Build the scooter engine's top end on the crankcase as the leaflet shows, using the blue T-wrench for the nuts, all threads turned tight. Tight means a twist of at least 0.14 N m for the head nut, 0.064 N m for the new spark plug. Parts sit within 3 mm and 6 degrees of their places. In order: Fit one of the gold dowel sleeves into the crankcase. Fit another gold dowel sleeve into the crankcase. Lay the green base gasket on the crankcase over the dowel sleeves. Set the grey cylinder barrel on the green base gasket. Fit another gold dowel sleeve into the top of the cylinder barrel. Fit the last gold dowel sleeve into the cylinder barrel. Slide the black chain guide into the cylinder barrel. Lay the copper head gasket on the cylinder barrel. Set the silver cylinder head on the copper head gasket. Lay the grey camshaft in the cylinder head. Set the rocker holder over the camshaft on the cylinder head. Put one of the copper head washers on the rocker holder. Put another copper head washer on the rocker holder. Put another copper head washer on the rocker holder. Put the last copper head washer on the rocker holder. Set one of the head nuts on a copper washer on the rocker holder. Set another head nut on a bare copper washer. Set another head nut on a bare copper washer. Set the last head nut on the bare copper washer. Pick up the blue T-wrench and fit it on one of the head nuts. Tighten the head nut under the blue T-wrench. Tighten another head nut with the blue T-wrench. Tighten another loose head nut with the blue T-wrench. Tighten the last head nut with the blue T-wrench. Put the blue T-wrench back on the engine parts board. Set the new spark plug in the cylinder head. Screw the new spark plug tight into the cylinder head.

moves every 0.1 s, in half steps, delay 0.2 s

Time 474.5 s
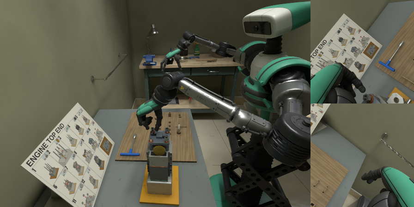C526 R524581538500600499400500504096t515487623i523604625m506606625r490540566l478539559e619559578 L493594396506600498590494458011t515471624i515433626m507457574r490460566l478461559e578564336

hold
hold
hold
hold
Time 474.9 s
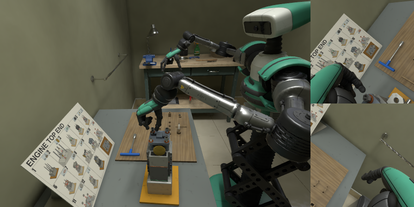C526 R524581538500600499400500504096t515487623i523604625m506606625r490540566l478539559e619559578 L493594396506600498590494458011t515471624i515433626m507457574r490460566l478461559e578563336

L502482500
L503464506
L512474530
L522500561
